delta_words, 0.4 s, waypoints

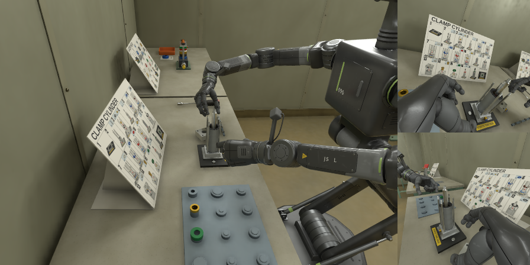R 67 496 966, 31 75 -58, -68 -25 -69, 65, tips 15 7 125, 23 87 126, 6 87 125, -10 40 66, -21 39 59. L 113 467 678, -7 53 84, 100 0 8, 39, tips 15 -10 125, 15 -84 126, 6 -44 74, -10 -41 66, -21 -39 59. Base. Camera 614, 1 53 85, 100 -2 0

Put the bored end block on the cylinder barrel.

R left 10 down 14 near 4 tipaway 6 ccw 21 tipleft 13 open 3t500498500i500501500m500501500r500500500l500500500 L near 1 tipaway 0 close 1t500500500i500501500m500500500r500500500l500500500 B500500500
